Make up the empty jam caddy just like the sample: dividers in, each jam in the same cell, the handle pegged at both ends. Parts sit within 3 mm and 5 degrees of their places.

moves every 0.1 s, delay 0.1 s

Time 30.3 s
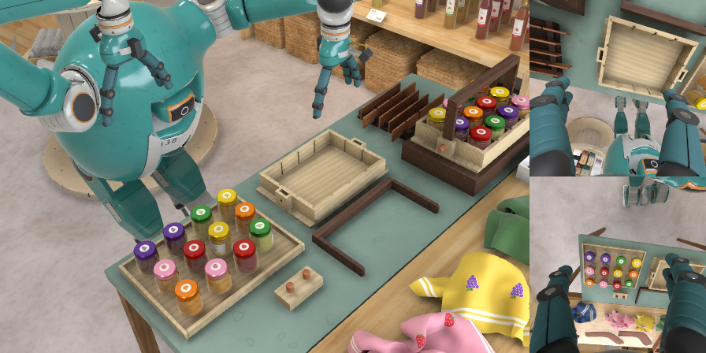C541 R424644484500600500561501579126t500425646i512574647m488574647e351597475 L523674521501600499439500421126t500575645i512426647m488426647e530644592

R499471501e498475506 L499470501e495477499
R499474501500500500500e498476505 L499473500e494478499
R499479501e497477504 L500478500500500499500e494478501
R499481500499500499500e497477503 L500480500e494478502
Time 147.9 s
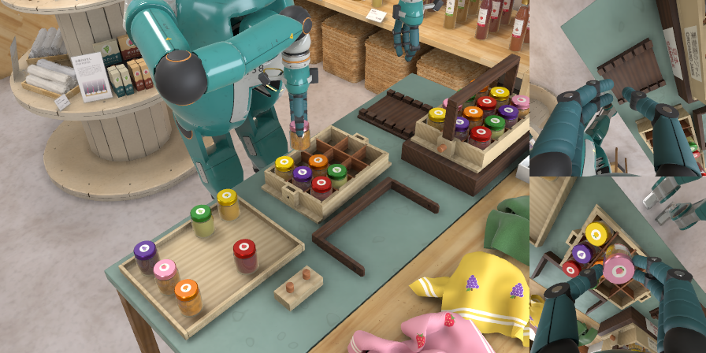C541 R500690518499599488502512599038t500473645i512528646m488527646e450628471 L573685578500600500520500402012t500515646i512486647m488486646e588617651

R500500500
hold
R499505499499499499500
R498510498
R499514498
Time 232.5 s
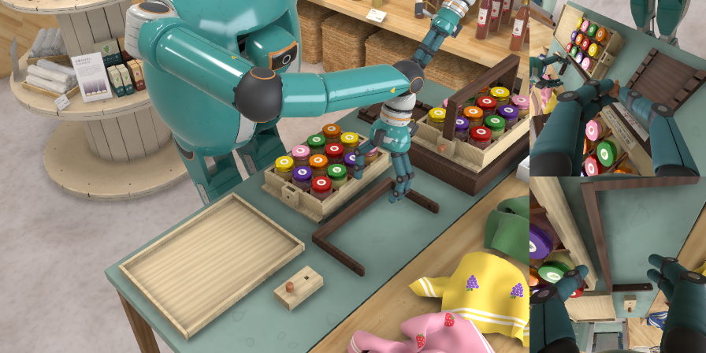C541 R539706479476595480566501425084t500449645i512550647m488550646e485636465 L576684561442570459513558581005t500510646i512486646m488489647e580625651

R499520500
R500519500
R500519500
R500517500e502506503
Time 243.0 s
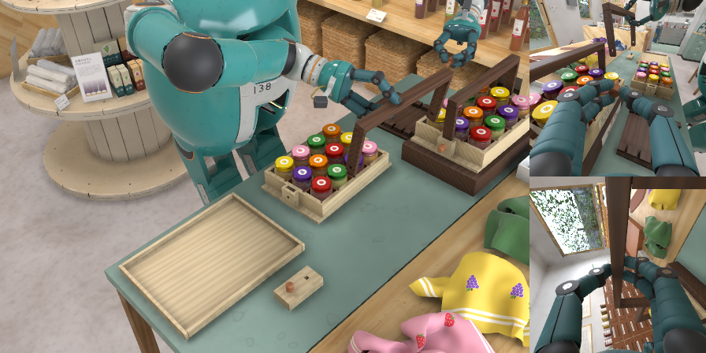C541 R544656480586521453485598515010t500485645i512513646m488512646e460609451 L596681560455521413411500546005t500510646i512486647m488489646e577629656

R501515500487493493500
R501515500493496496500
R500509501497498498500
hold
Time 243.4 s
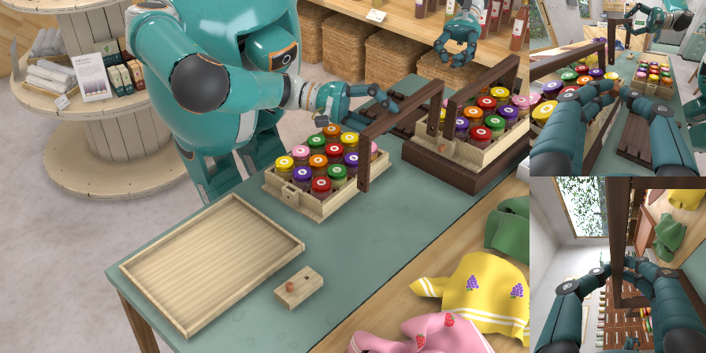C541 R544663480591506459493600498010t500485645i512513646m488512646e461618450 L596681560455521413411500546005t500510646i512486647m488489646e577629656

hold
hold
B499499500
B492498500
B479497499
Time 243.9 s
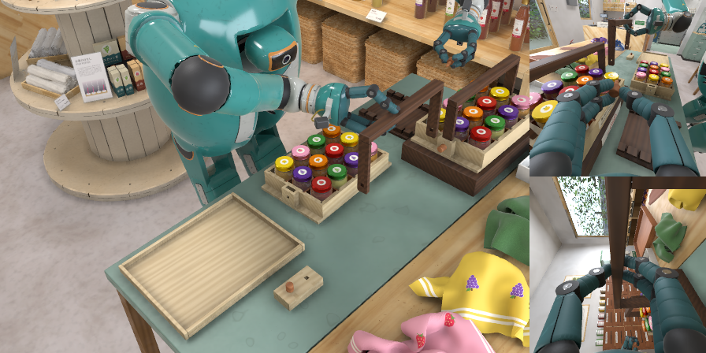C541 R544663481591505459493600497010t500485645i512513646m488512646e461619449 L596681560455521413411500546005t500510646i512486647m488489646e577629656

B464495499
B452493499
B445492499
B443492498
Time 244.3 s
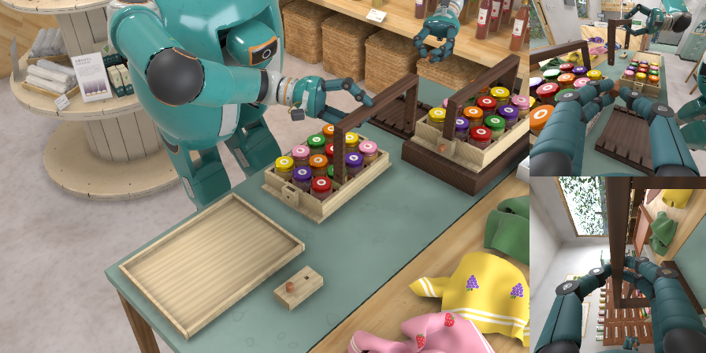C541 R530662491591505458493600497010t500485645i512513646m488512646e450619458 L582681570455521413411500546005t500510646i512486647m488489646e566629664

B446493498
R501501499 B452493499
B463494499
B477497499
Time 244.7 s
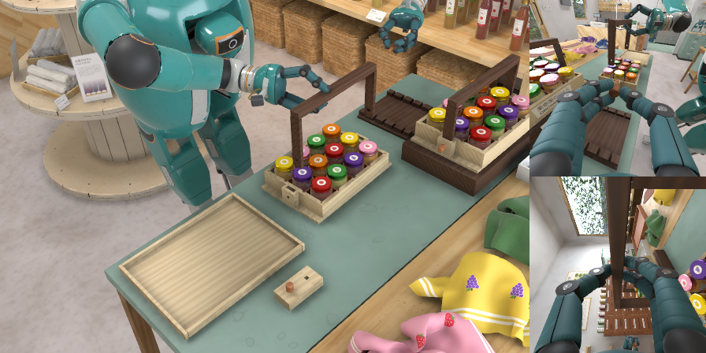C541 R511662505591505458494600497010t500485645i512513646m488512646e430619472 L564681584455521413411500546005t500510646i512486647m488489646e547629678

hold
hold
hold
hold
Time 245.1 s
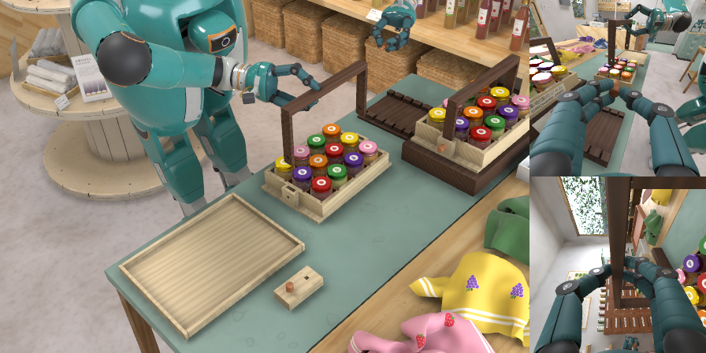C541 R509663506591505458493600498010t500485645i512513646m488512646e425619476 L562681585455521413411500546005t500510646i512486647m488489646e543629682

hold
hold
hold
hold
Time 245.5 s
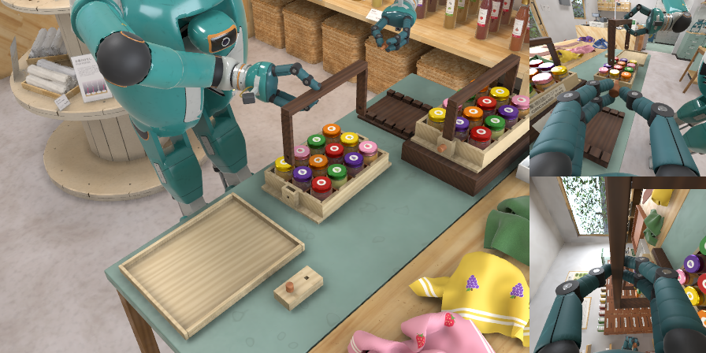C541 R509662506591505458493600497010t500485645i512513646m488512646e426619476 L561681585455521413411500546005t500510646i512486647m488489646e543629682

hold
R500501500 L500501500
R500508500 L500508500
R500515500 L500516500
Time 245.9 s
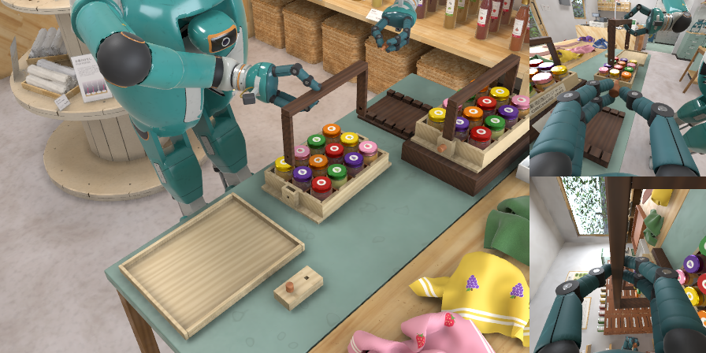C541 R509663506591505458494600497010t500485645i512513646m488512646e426619476 L561681585455521413411500546005t500510646i512486647m488489646e543629682

R501517500 L500524499
R501514500 L500529499
R500509500 L501526499
L500518500
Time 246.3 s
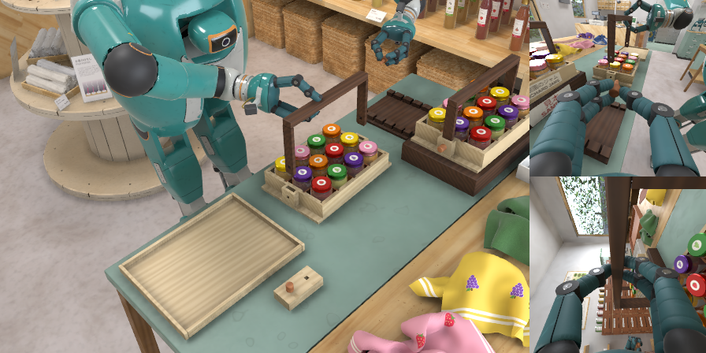C541 R509670506591505458493600497010t500485645i512513646m488512646e427625476 L561692585454521413411500546005t500510646i512486647m488489646e544637681

L500509500
hold
hold
hold
R499505500
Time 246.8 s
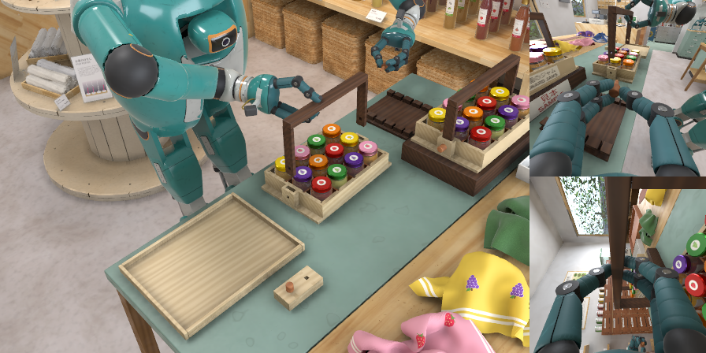C541 R509670506591505458493600497010t500485645i512513646m488512646e427625476 L561695585455521413411500546005t500510646i512486647m488489646e544641680

R497511500
R497516500
R498517500t500523489i500480490m500478488
R499516501e505510502
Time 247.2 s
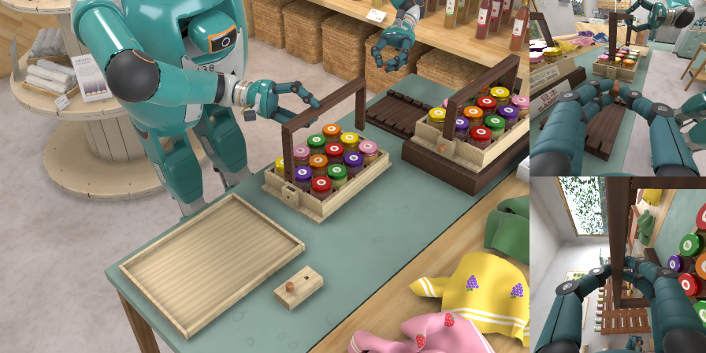C541 R508674506590505458493600498010t500485645i512513646m488512646e427629476 L561695585455521413411500546005t500510646i512486647m488489646e544641680

R500511500
R501506500
hold
hold
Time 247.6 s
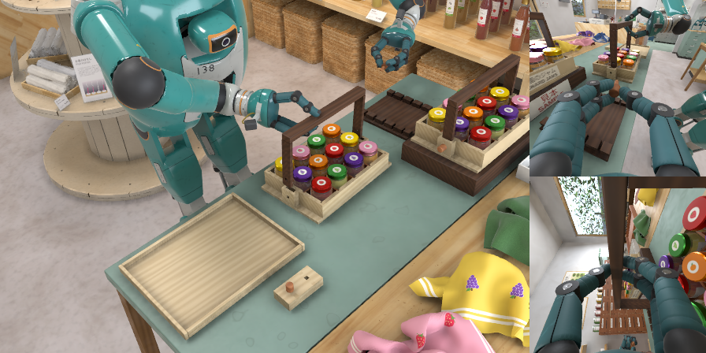C541 R508679506590505458494600497010t500485645i512512645m488511645e429632477 L561695585455521413411500546005t500510646i512486647m488489646e544641680

hold
R499499500499500499500
R499499499499500498500
R500500499499501498500
R500500499499501498500
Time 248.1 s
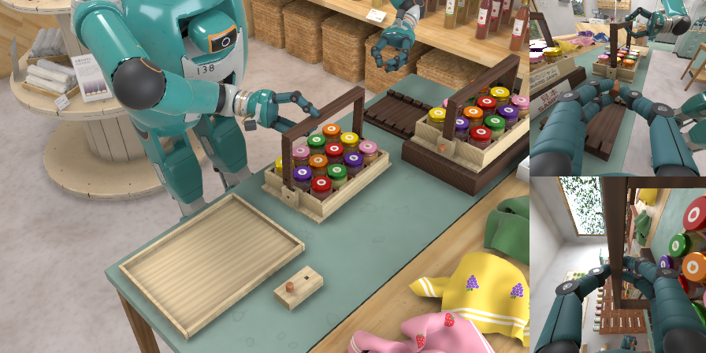C541 R508679506591503458495600497010t500485645i512512645m488511645e429633477 L561695585455521413411500546005t500510646i512486647m488489646e544641680

R500500500499500498500
hold
hold
R500500500
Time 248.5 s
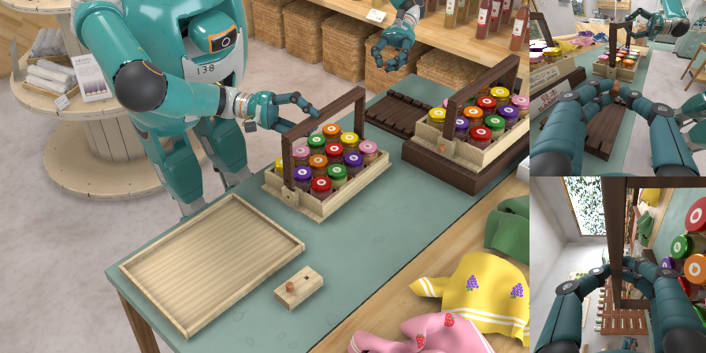C541 R508679506590501457497600496010t500485645i512512645m488511645e429634477 L561695585455521413411500546005t500510646i512486647m488489646e544641680

hold
R500501500500500499500
hold
R501502500501500499500
R501503500
R500504500
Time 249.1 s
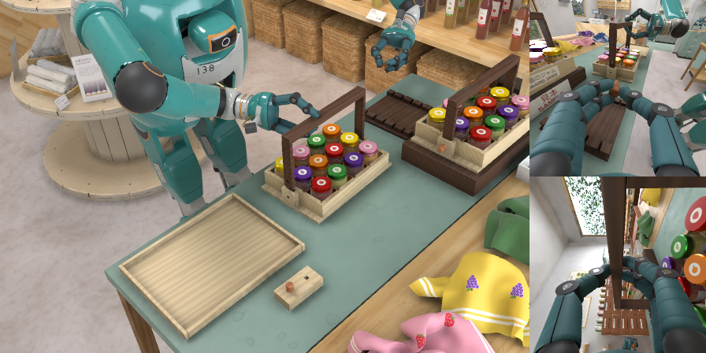C541 R508680506590500457498600496010t500485645i512512645m488511645e429635477 L561695585455521413411500546005t500510646i512486647m488489646e544641680

R500504500
R500503500
R500503500
hold
